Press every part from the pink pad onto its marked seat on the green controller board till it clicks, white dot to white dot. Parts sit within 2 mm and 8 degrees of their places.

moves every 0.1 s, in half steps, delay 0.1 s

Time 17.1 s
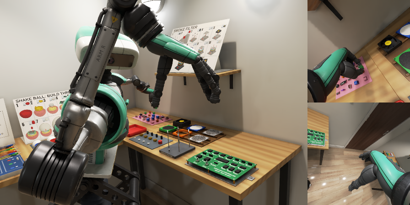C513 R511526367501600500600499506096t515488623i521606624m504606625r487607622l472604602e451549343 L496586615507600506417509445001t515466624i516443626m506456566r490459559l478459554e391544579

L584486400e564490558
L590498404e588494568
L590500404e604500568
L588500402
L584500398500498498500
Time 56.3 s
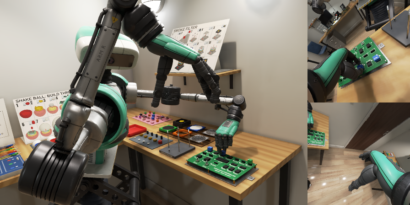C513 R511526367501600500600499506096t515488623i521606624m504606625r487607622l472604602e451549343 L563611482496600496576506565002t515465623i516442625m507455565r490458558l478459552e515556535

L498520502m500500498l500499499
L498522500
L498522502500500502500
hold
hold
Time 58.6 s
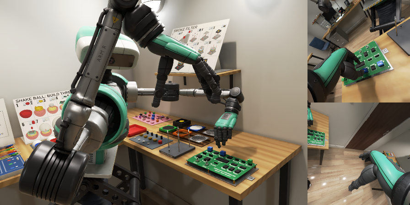C513 R511526367501600500600499506096t515488623i521606624m504606625r487607622l472604602e451549343 L562601481496600497565505576007t515469625i515437625m506457573r490460566l479461559e513552547

L474496500502438502500t500497499i500502499m500500501r499500500l500499500
L478498504502436502500t501491497i501509497m500500499r500500499l500500499
L482498514502436502500t502484494i503515494m500500497r500500497l500500497e460488576
L484498524502438500500t502481492i503519492e456482572
L488496536502438500500t499506503i498493503m500500502r500500502l500500502e452482568
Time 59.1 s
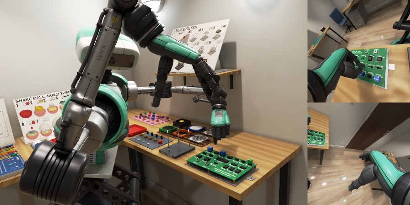C513 R511526367501600500600499506096t515488623i521606624m504606625r487607622l472604602e451549343 L556600482497600498518503598000t516458621i517448622m506456572r490460564l479461558e506551564

L492494548500438500500t499511503i496490503r500500502l500500502e448480566
L494496562500438502500r500500502l500500502e444478562
L498494572502438502500i498496501r500500502l500500501
L498492586502438500500t500501500
L492496600502438500500r500500501
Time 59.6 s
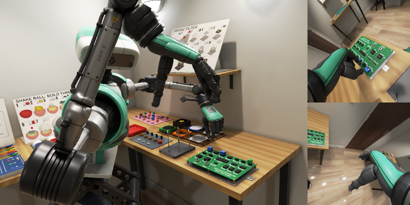C513 R512526367501600500600499506096t515488623i521606624m504606625r487607622l472604602e451549343 L555599499498600498455501589005t515468624i516439625m506456574r490460566l478461559e487545585

L480496614502440502500
L465498622502442502500
L453498626502448500500
L443498628504452500500
L437500628504454502500
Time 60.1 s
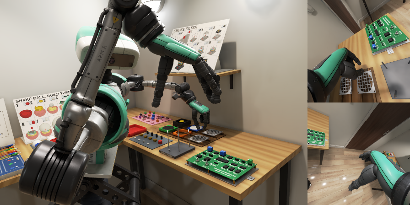C513 R512526367501600500600499506096t515488623i521606624m504606625r487607622l472604602e451549343 L547598532500600498415501553005t515467624i516439626m506456574r490460566l478461559e457545599

L435502628502458502500
L435502628502460502500e372506497
L433500626502460502500e380510483
L431500626502462502500e386512474
L431500626502464500500e394508466
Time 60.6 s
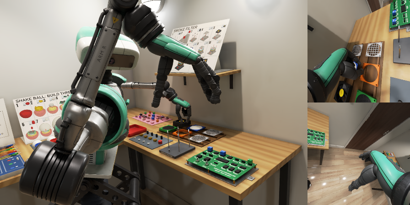C513 R511526367500600500600500506096t515488623i521606624m504606625r487607622l472604602e451549343 L529598567500600499401501515005t515467624i516439626m506456574r490460566l478461559e422547597

L429500624502466500500e408506462
L425500622502466502500e416508458
L423500622502466500500e432502458
L423502620500468500500e442504460
L423496618500472500500e452504464
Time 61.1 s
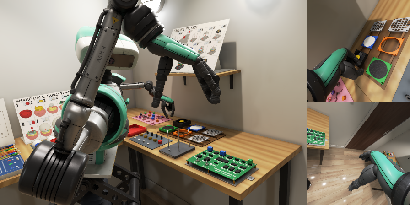C513 R511526367501600500600499506096t515488623i521606624m504606625r487607622l472604602e451549343 L509598601501600500402501483005t515467624i516439626m506456574r490460566l478461559e400548586

L420500616502472500500e464510468
L418500616502474500500
L416502614502476500500
L416508614502476500500e486508486
L416512612502478498500e494516492
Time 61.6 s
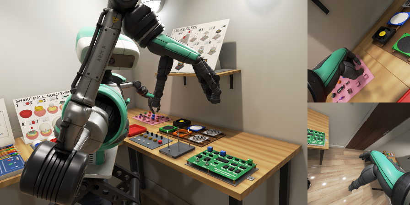C513 R511526367501600500600499506096t515488623i521606624m504606625r487607622l472604602e451549343 L487599633502600501409502459005t515467624i516439626m506456574r490460566l478461559e392551580

L414518610500482498500e500516498
L416524608500484500500e508514506
L424528596502486500500e516516514
L438532578504490500500
L462532546502494500500
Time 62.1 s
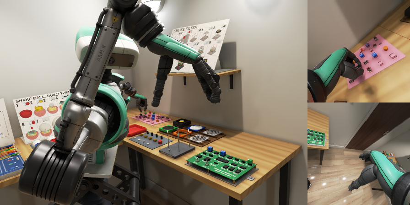C513 R511526367501600500600499506096t515488623i521606624m504606625r487607622l472604602e451549343 L465605661503600501416503445005t515467624i516439626m506456574r490460566l478461559e395555581

L486526520502496500500
L498516504
L500504500
hold
hold
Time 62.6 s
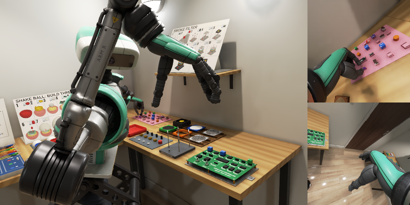C513 R511526367501600500600499506096t515488623i521606624m504606625r487607622l472604602e451549343 L462610665503600502418504443005t515467624i516439626m506456574r490460566l478461559e395557582

hold
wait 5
L498508500
L498516500500502500500
L498518502
L500516502
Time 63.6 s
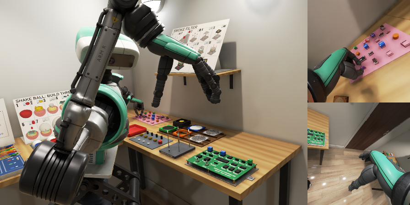C513 R511526367501600500600499506096t515488623i521606624m504606625r487607622l472604602e451549343 L461612666503600502417504444005t515467624i516439626m506456574r490460566l478461559e396558582

L500514500
L500510498
L500508500
hold
hold
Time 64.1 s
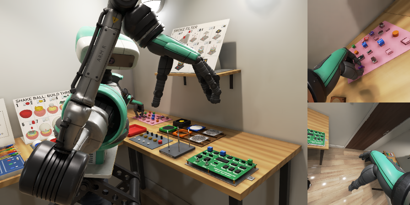C513 R511526367501600500600499506096t515488623i521606624m504606625r487607622l472604602e451549343 L461615666503600502417504444005t515467624i516439626m506456574r490460566l478461559e396558582

L500500500t500498500i500503500
Lt500496500i500505500
Li500506500
Lt500497500i501506500
Lt500497501i501506500
Lt500497500
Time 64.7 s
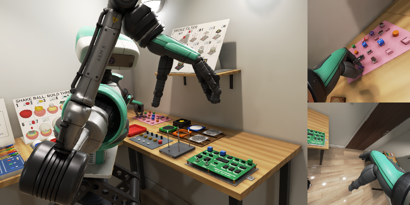C513 R511526367501600500600499506096t515488623i521606624m504606625r487607622l472604602e451549343 L461615666503600502417504444000t515464624i516444626m506456574r490460566l478461559e396558582

Lt500498499i500505498r500500499
Lt500495497i501507497m500500497r500500497l501500498
hold
Lt500492498i501507498m500500497r500500497l501500497
Lm500500497r500500497
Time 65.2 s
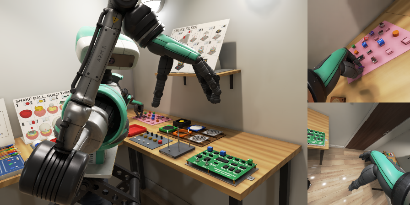C513 R511526367501600500600499506096t515488623i521606624m504606625r487607622l472604602e451549343 L461615666503600502417504444000t515463624i517447625m507456571r490460564l479461558e396558582

Lt501493499m500500497r500500497l500500498
hold
Lt501494498m500500497r500499498l500499498
hold
hold
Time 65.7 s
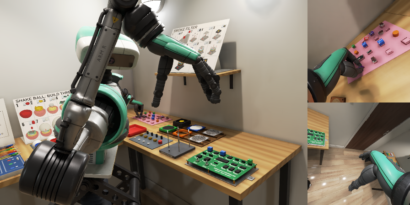C513 R511526367501600500600499506096t515488623i521606624m504606625r487607622l472604602e451549343 L461615666503600502417504444000t515462624i516446626m507456567r491459560l479460554e396558582

hold
L500496500
L500490500
L500478498
L502466496
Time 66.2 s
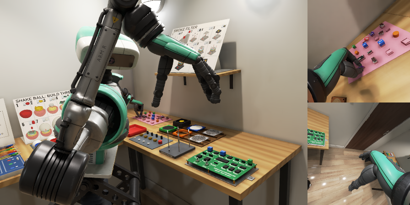C513 R511526367501600500600499506096t515488623i521606624m504606625r487607622l472604602e451549343 L461613666503600502417504444000t515463624i516447626m507456566r491459559l479460554e396558582

L512456480
L528450456
L548456428500498500500
L564468406e476480478
L572474396e482484482
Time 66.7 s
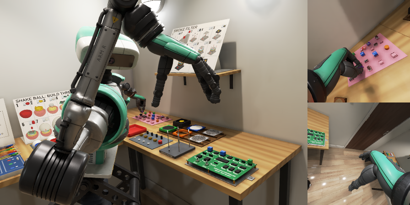C513 R511526367501600500600499506096t515488623i521606624m504606625r487607622l472604602e451549343 L471602651503600503418504443000t515463624i516447626m507456566r491459559l479460554e390551578

L574478394498498500500e488480490
L576486394e500480502
L576492396e508486510
L578498396e516492518
L580498396498498498500e528496528
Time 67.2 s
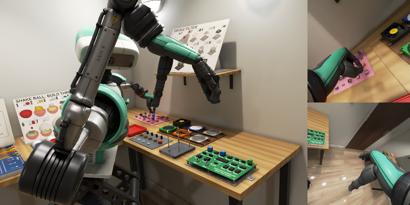C513 R511526367501600500600499506096t515488623i521606624m504606625r487607622l472604602e451549343 L492598622503600503418504443000t515463624i516447626m507456566r491459559l479460554e391547578

L580500398e540500538
L580500400e552502546
L580500400e572500554
L582500398500498500500e588504558
L582498398
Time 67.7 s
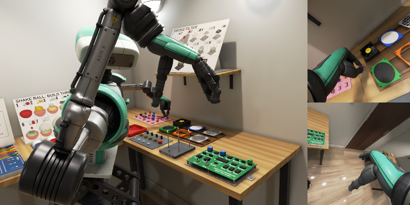C513 R511526367501600500600499506096t515488623i521606624m504606625r487607622l472604602e451549343 L512598597503600502419504442000t515463624i516447626m507456566r491459559l479460554e402547588

L578500398498498500500
L574498396
L568500390500498500500
L562500386
L560500386
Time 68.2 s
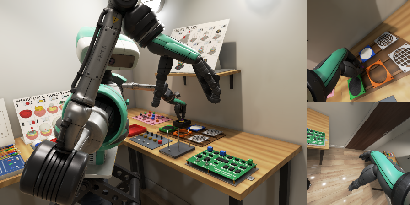C513 R511526367501600500600499506096t515488623i521606624m504606625r487607622l472604602e451549343 L533598564503600503420504440000t515463624i516447626m507456566r491459559l479460554e444546600

L560500386e650490481
L558500384500498500500e650486465
L558498384e644488447
L559500382e634496433
L555498380e620498423
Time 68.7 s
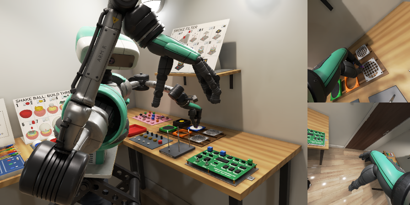C513 R512526367501600500600499506096t515488623i521606624m504606625r487607622l472604602e451549343 L549598532503600503421504439000t515463624i516447626m507456566r491459559l479460554e483543588

L547502380500498500500e608502412
L531504376e594502406
L513506374e580506402
L493508374e566510402
L481510378498500498500e554508400
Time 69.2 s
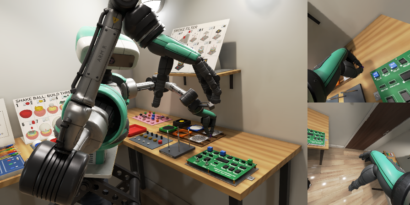C513 R512526367500600500600500506096t515488623i521606624m504606625r487607622l472604602e451549343 L555600498503600503422504438000t515463624i516447626m507456566r491459559l479460554e508545562

L478520400e540496412
L482528428e526494432
L492528462
L498524488
L498516502
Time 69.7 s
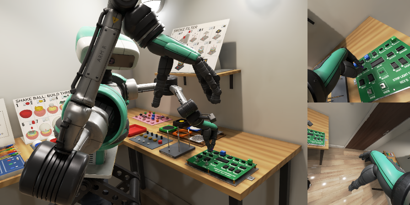C513 R512526367501600500600499506096t515488623i521606624m504606625r487607622l472604602e451549343 L552606481504600503422505438000t515463624i516447626m507456566r491459559l479460554e514545547

hold
L500500500500498500500
hold
hold
hold
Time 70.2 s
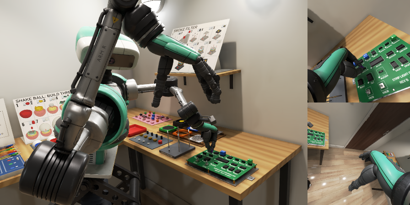C513 R511526367501600500600499506096t515488623i521606624m504606625r487607622l472604602e451549343 L551607482504600503422505437000t515463624i516447626m507456566r491459559l479460554e514546547

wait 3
L500502502500494500500e502494494
L500506504500488500500e502490490
L502506502500490500500
L500506500e502488492
L498506500
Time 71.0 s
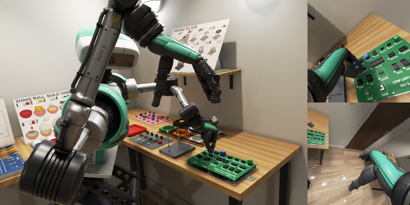C513 R511526367501600500600499506096t515488623i521606624m504606625r487607622l472604602e451549343 L552608482504600503426505432000t515463624i516447626m507456566r491459559l479460554e514544545

L500504500
hold
L500504502
L500504500
hold
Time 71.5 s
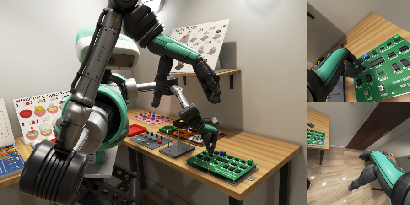C513 R511526367501600500600499506096t515488623i521606624m504606625r487607622l472604602e451549343 L552609482504600503426505432000t515462624i516447626m507456566r491459559l479460554e514544545

L498504500
Lt502493498i501506498r499499499
hold
hold
L500504500t502487495i502514495m500500501
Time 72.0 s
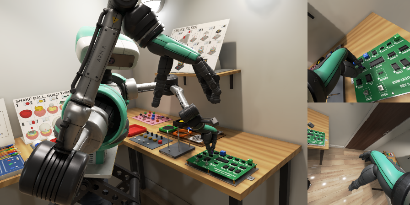C513 R511526367501600500600499506096t515488623i521606624m504606625r487607622l472604602e451549343 L552609482504600503426505432000t515462624i516446626m507456566r490458559l479460554e514544545

L500508502t504477490i505524489
L498510502t505470486i507531484m500499499r500499499l500499499
L498512500i507531483m500499498r500499498l500499498
L498516500m500500497
L498520502m500500498r500499498
